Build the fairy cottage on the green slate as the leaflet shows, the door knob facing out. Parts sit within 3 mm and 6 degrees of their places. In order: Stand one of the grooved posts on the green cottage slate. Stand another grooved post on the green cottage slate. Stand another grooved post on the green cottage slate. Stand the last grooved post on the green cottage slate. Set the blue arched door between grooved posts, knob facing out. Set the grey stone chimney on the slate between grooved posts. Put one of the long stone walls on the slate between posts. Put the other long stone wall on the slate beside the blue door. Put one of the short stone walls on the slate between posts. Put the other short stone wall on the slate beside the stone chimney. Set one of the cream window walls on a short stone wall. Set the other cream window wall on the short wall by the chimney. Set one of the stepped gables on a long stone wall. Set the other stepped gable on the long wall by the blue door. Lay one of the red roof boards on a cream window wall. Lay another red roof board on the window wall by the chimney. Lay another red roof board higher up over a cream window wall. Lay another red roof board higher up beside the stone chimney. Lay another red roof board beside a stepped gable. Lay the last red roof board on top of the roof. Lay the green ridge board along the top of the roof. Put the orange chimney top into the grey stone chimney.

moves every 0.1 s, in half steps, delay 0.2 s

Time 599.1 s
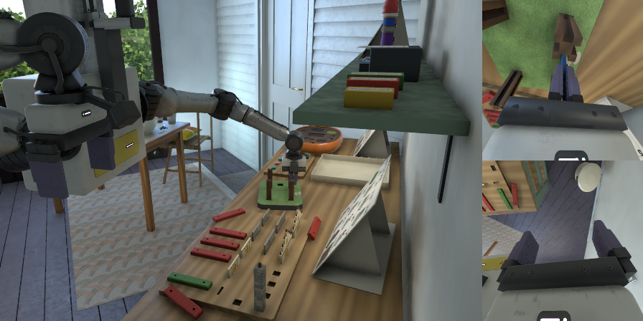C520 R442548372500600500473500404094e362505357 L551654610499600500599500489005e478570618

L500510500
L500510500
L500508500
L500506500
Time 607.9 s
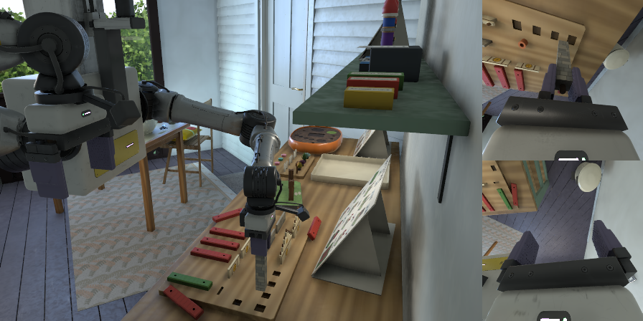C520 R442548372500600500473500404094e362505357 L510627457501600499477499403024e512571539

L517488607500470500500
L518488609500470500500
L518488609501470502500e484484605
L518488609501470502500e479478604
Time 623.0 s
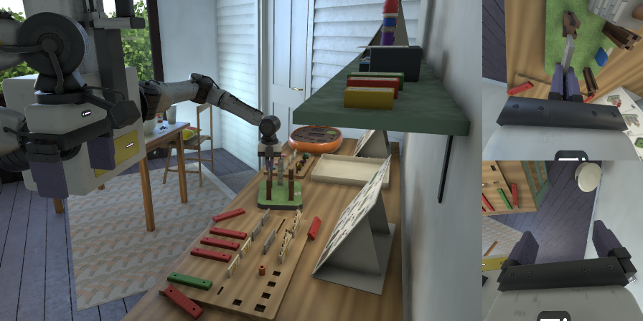C520 R442548372500600500473500404094e362505357 L526639613500600500599500489005e456557633

L500510500
L500510500
L500510500
L500512500
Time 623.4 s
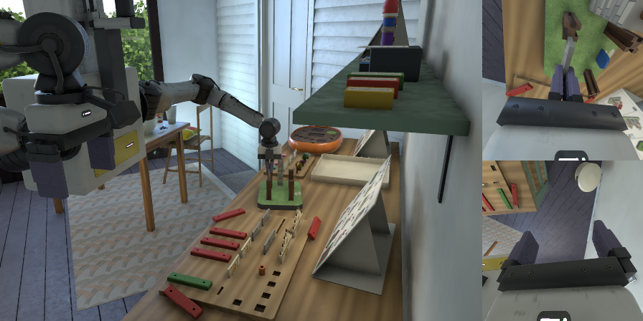C520 R442548372500600500473500404094e362505357 L526641613500600500599500489005e456557633

L500512500
L500510500
L500510500
L500510500
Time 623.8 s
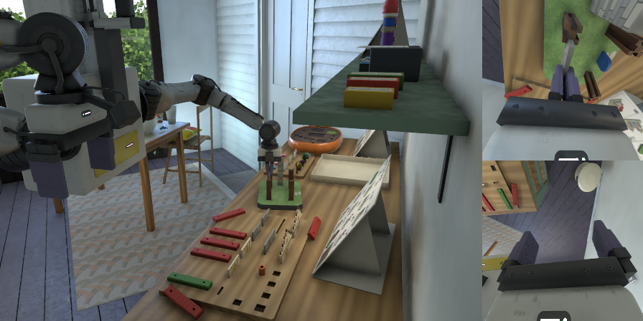C520 R442548372500600500473500404094e362505357 L526644613500600500599500489005e457558633

L500510500
L500510500
L500512500
L500510500
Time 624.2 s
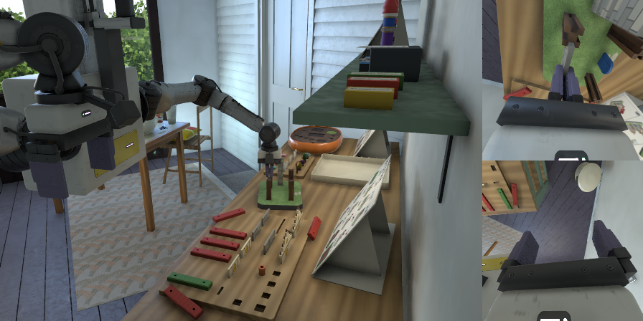C520 R442548372500600500473500404094e362505357 L526646613500600500599500489005e458559632

L500510500
L500510500
L500510500
L500512500
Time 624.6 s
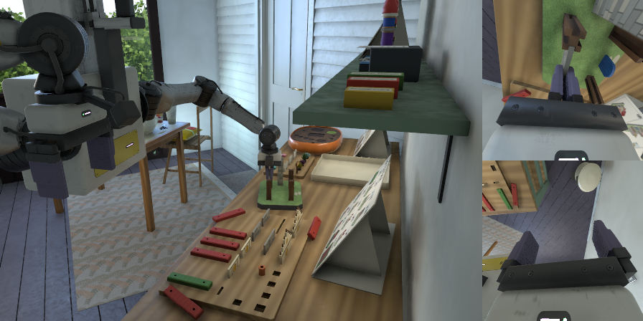C520 R442548372500600500473500404094e362505357 L526648613500600500599500489005e459560632

L500512500
L500510500
L500510500
L500510500
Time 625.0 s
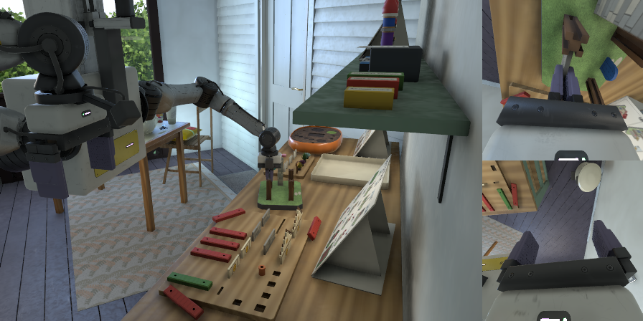C520 R442548372500600500473500404094e362505357 L526651613500600500599500489005e460561631

L500510500
L500510500
L500512500
L500512500
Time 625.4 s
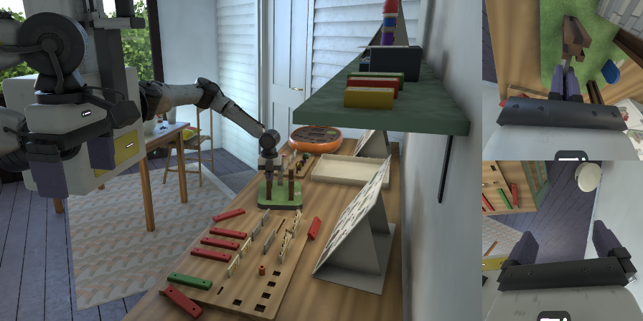C520 R442548372500600500473500404094e362505357 L526653613500600500599500489005e461561631

L500510500
L500510500
L500510500
L500510500
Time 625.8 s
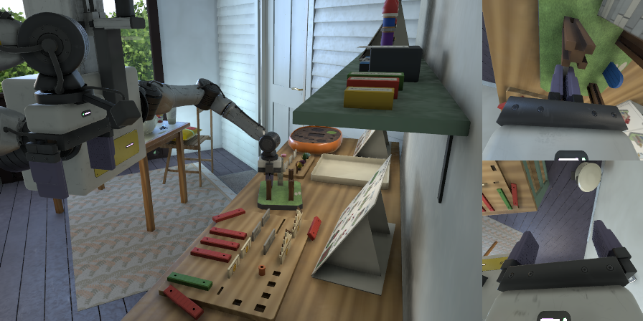C520 R442548372500600500473500404094e362505357 L526656613500600500599500489005e462562630

L500510500e509498496
hold
hold
hold
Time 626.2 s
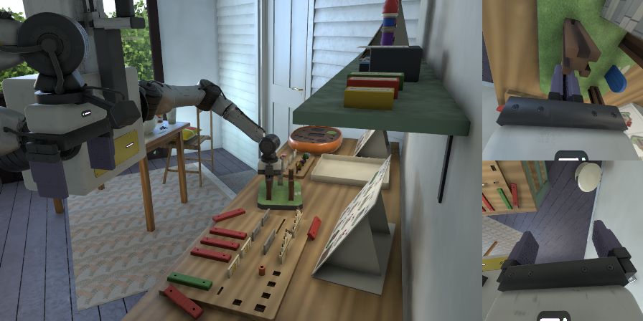C520 R442548372500600500473500404094e362505357 L526658613500600500599500489005e463562630

hold
L500500500500498500511
hold
hold
hold
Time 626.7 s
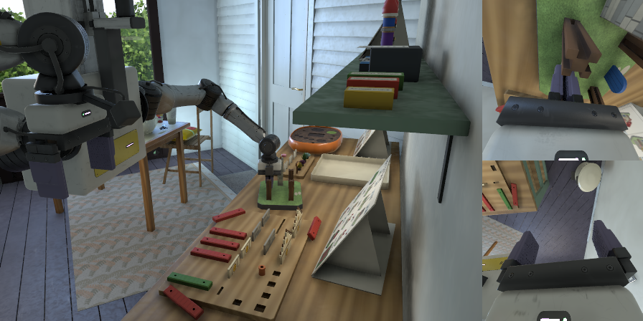C520 R442548372500600500473500404094e362505357 L526658613500600500599500490005e463562630

hold
hold
hold
hold
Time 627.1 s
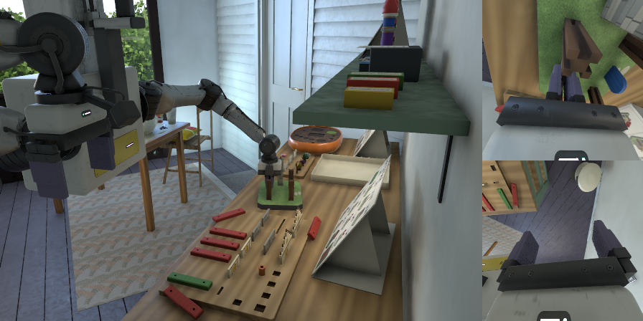C520 R442548372500600500473500404094e362505357 L526658613500600500599500490016e463562630

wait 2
L500490500
L500478500
L501458502
L499440498
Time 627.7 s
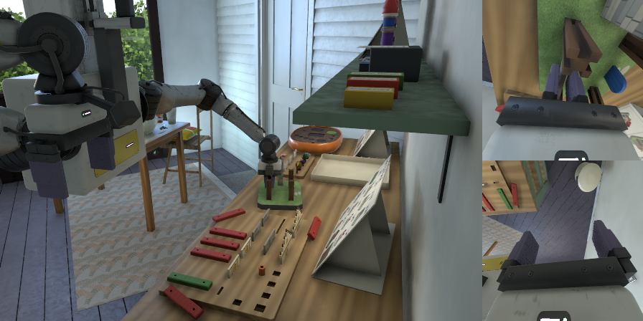C520 R442548372500600500473500404094e362505357 L526656613500600500599500490016e462562630

L498432482500502500500
L497438461500504500512
L494464431500506500500
L492488409501506502500
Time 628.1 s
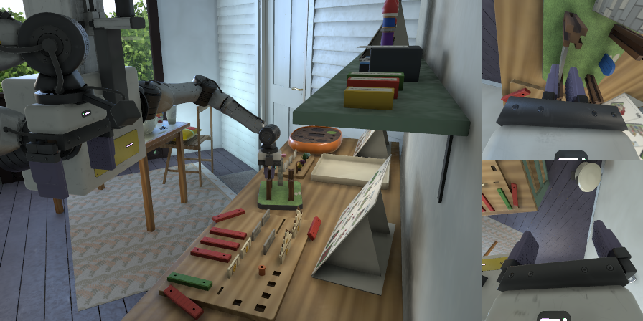C520 R442548372500600500473500404094e362505357 L526642609500600500599500488016e457558633

L491500397500506500500
L490504396500508500500
L489508394500508500500
L490510393498508501500e550514471
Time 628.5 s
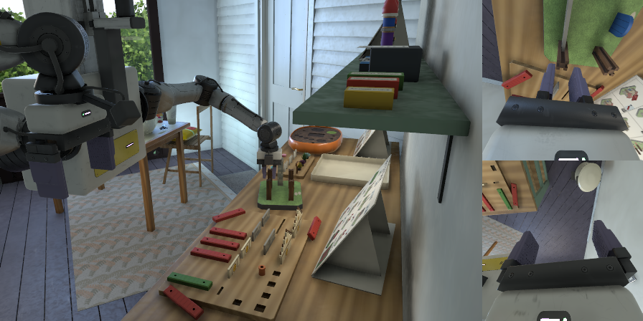C520 R442548372500600500473500404094e362505357 L524640588500600500599500483028e463560630

L490510393498508501500
L490510393500508500500
L489512394500508500500
L491510395500508500500
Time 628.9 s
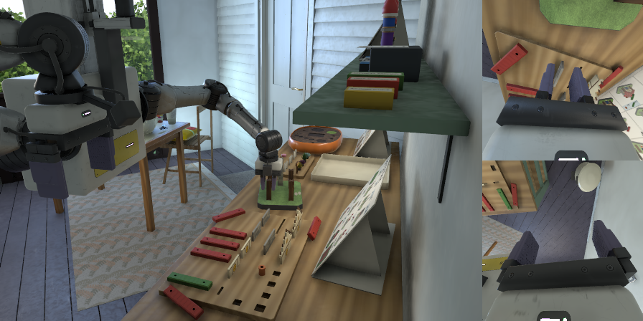C520 R442548372500600500473500404094e362505357 L522642567500600500598500478028e474564622

L490510393500508500500
L489512394500506500500
L489512394498506501500e558522432
L491510395498508501500
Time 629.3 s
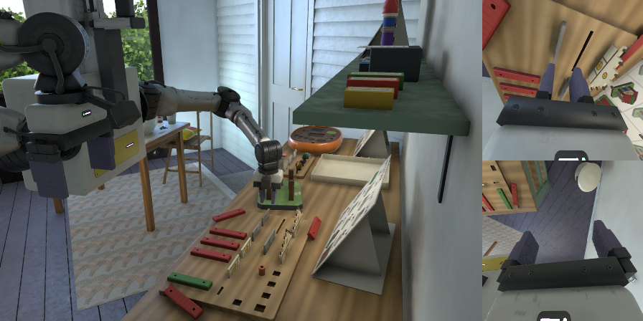C520 R442548372500600500473500404094e362505357 L519645541500600500596500472028e487571610

L491510395500508500500
L488512397500508500500
L491518412499506498500
L494524431499504498500e527522436
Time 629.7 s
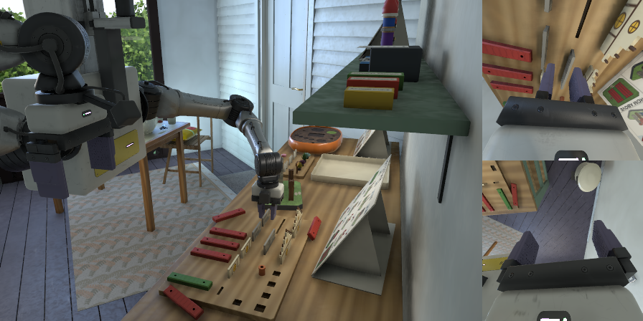C520 R442548372500600500473500404094e362505357 L517647520500600500594501467028e498576593

L495530457500504500500
L499528481
L499520496
L500510500
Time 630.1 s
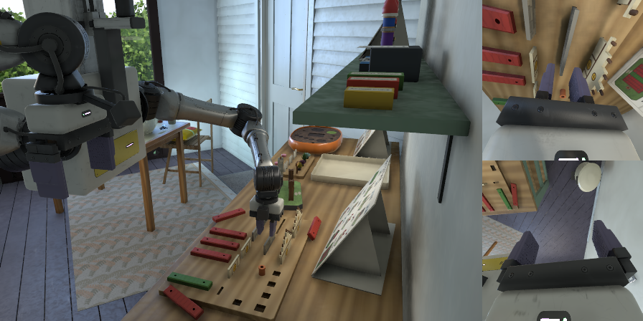C520 R442548372500600500473500404094e362505357 L516653507500600500593500464028e502581583

hold
hold
hold
hold
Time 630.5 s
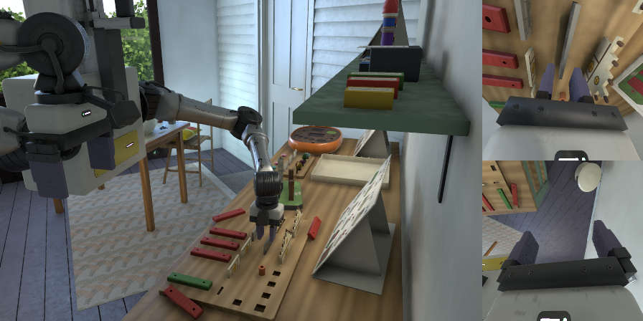C520 R442548372500600500473500404094e362505357 L516655507500600500593500464028e502581583

hold
L500508500
L501516502
L499524503
L498524501
L500518500
L502508499
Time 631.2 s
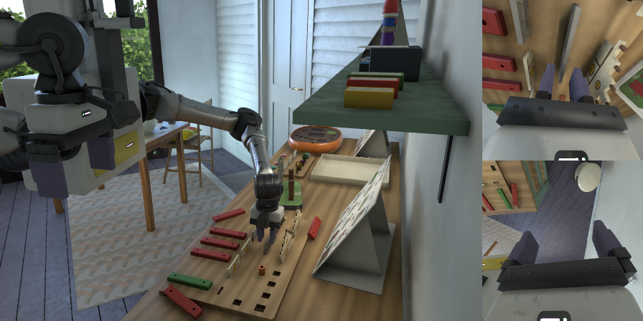C520 R442548372500600500473500404094e362505357 L516659507500600500593500464028e501584582

hold
hold
L498500501500500500472
hold
hold
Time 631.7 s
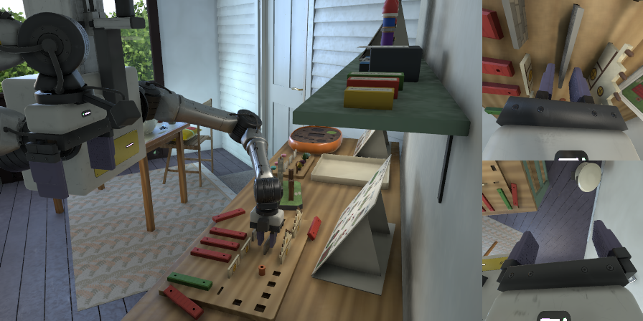C520 R442548372500600500473500404094e362505357 L516660507500600500593500464028e501584582

hold
hold
hold
hold
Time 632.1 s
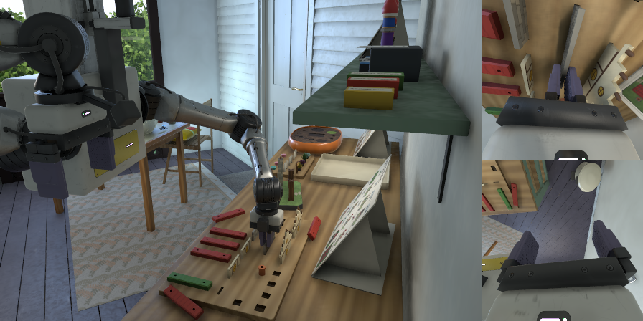C520 R442548372500600500473500404094e362505357 L516660507500600500593500464006e501584582

hold
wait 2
L500490500
L500478500
L500464500
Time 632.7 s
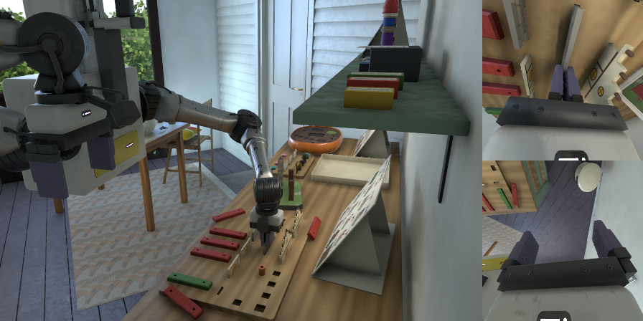C520 R442548372500600500473500404094e362505357 L516659507500600500593500464005e501584582

L501452502e506474508
L507450514500498500500e502468521
L511456534e494470533
L518466558500496500500e483470550
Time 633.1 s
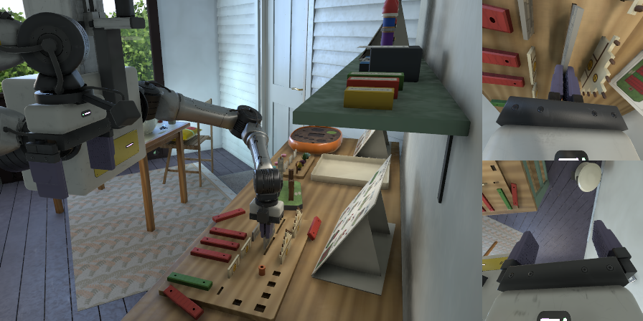C520 R442548372500600500473500404094e362505357 L517650509500600500593500464005e502579585

L527472579500494500500
L531476592500492500500
L531474595500492500500
L532474597500492500500
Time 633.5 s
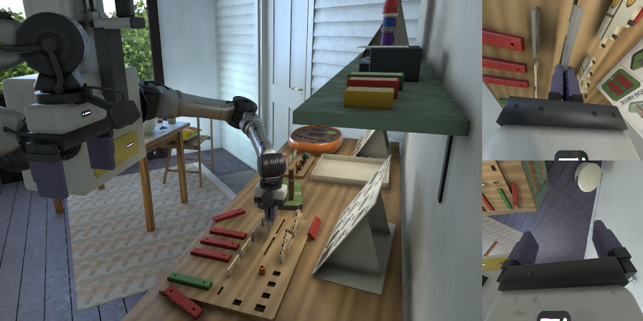C520 R442548372500600500473500404094e362505357 L522643525500600500595500468005e496573598

L533474598501492502500
L531474600501492502500e460470551
L532474597500492500500e461470546
L532474597500494500500e460476541
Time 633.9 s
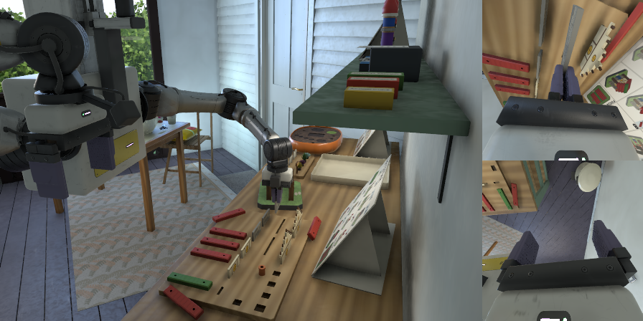C520 R442548372500600500473500404094e362505357 L529637546500600500597500474005e486566612

L532474597500494500500e459478540
L532476597502492499500
L533480598502492499500
L533482598500492500500
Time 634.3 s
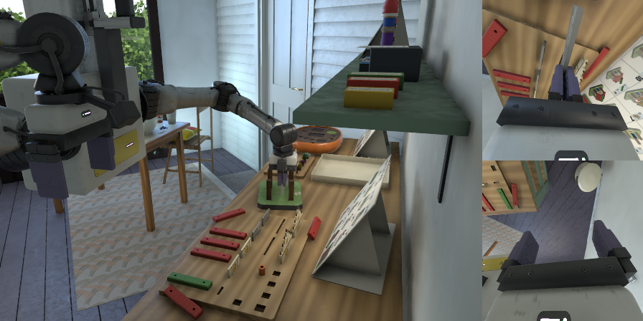C520 R442548372500600500473500404094e362505357 L537631570500600500598500480005e478562620

L531486600500492500500
L532486597502492499500
L531490595502492499500
L527500579500494500500
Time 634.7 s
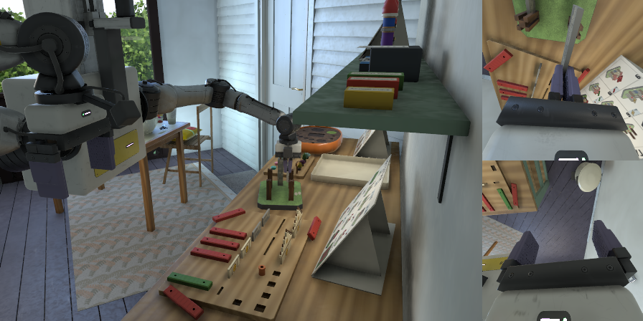C520 R442548372500600500473500404094e362505357 L543628590500600500599500485005e472560624

L519514560500496500500
L510522532
L503522512502498499500
L501516502
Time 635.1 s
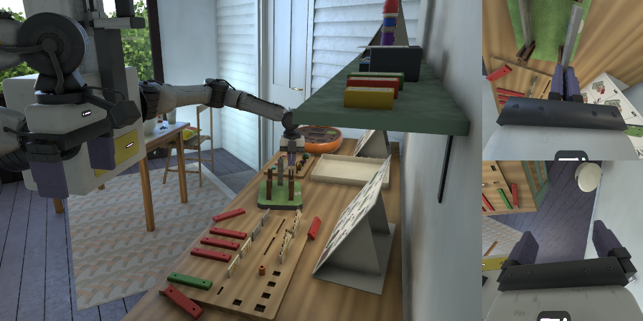C520 R442548372500600500473500404094e362505357 L547631603500600499599500489005e472561624

L500510500
hold
hold
hold
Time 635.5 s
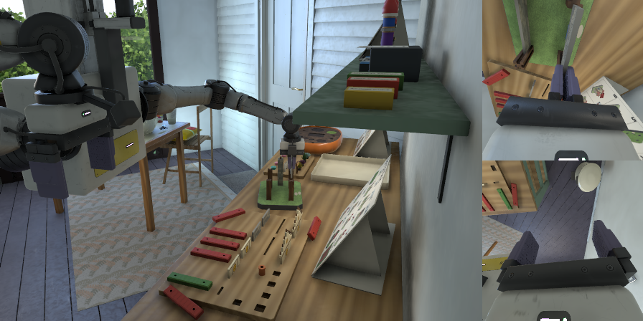C520 R442548372500600500473500404094e362505357 L548633603500600500599500489005e472561624

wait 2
L502502499
L502504499499500503500
L502506499
L503508501e505496497
L501510502
L500510500
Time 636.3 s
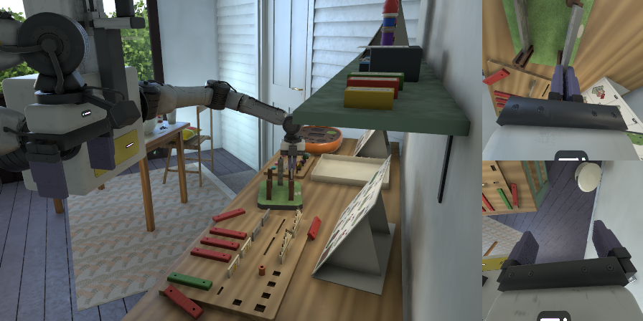C520 R442548372500600500473500404094e362505357 L548634603499600500599501489005e474561623

L500510500
L500510500
L500510500
L500508500
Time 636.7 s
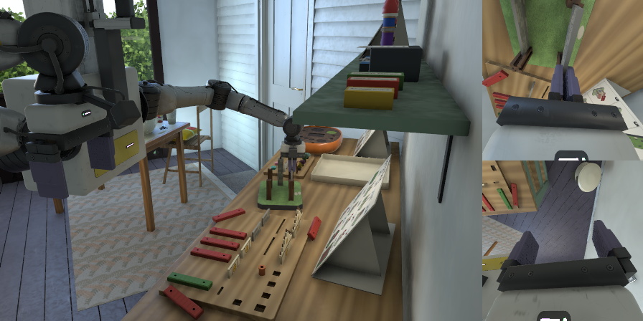C520 R442548372500600500473500404094e362505357 L548636603499600500599501489005e474562623

L500506500
hold
hold
hold
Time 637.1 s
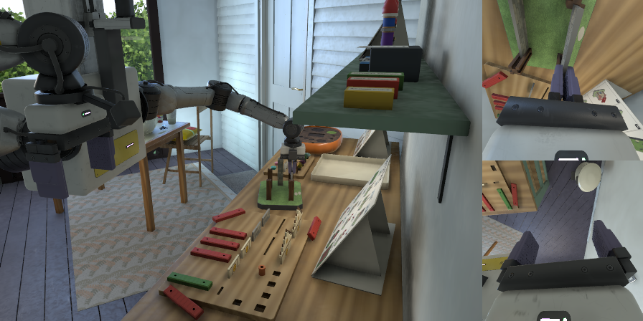C520 R442548372500600500473500404094e362505357 L548638603499600500599501489005e474562623

L500502500
L500504500
L500508500
L500510500
L500512500
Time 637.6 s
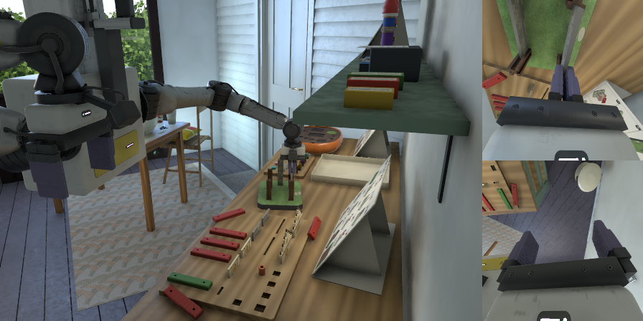C520 R442548372500600500473500404094e362505357 L548639603499600500599501489005e475563622

L500512500
L500510500
L500510500
L500510500
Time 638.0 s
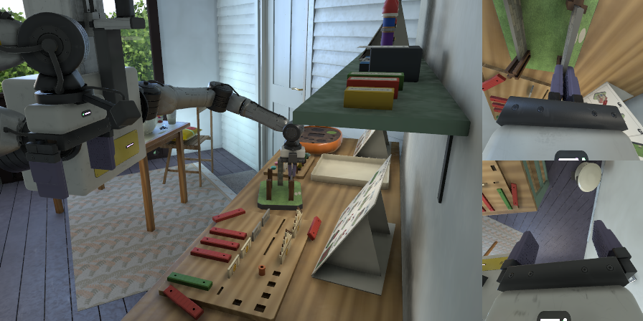C520 R442548372500600500473500404094e362505357 L548641603499600500599501489005e475564622

L500510500
L500512500
L500512500
L500510500
